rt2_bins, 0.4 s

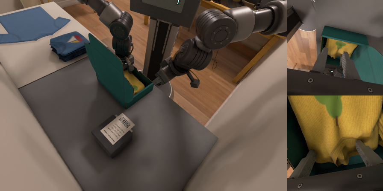R 433 -74 29, 0 0 -100, 90 -44 0, 89. L 511 130 181, -19 -38 -90, 90 -43 -1, 32. Base. Camera 916 169 625, -56 -13 -82, -36 93 10

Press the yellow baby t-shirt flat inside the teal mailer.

0 127 126 158 128 128 128 65 128 128 128 128 128 128 182 128 128 128
